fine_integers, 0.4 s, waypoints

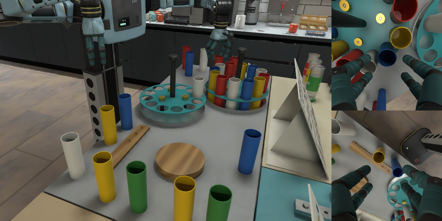R 309 -370 330, 0 0 -100, -75 66 0, 54, tips 18 -35 131, 19 35 131, -19 35 131, -19 -35 131. L 490 221 222, 0 -1 -100, -50 -86 1, 54, tips 18 35 131, 19 -35 131, -19 -35 131, -19 35 131. Base. Camera 969 -907 593, -50 71 -50, 82 58 0
30948,-37016,32990,-13000,28590,65,5393,1838,-3498,13120,1857,3515,13095,-1857,3488,13110,-1857,-3496,13085,49035,22068,22157,30255,-8192,31,5387,1815,3503,13128,1857,-3504,13128,-1857,-3493,13076,-1857,3525,13142,0,0,0

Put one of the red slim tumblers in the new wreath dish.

30922,-36953,33003,-13006,28600,31,5368,1831,-3528,13149,1857,3485,13092,-1857,3457,13085,-1857,-3436,13074,49740,39981,20166,30500,-7463,9,5331,1811,3498,13132,1857,-3495,13135,-1857,-3582,13077,-1857,3516,13149,-9,10,-1
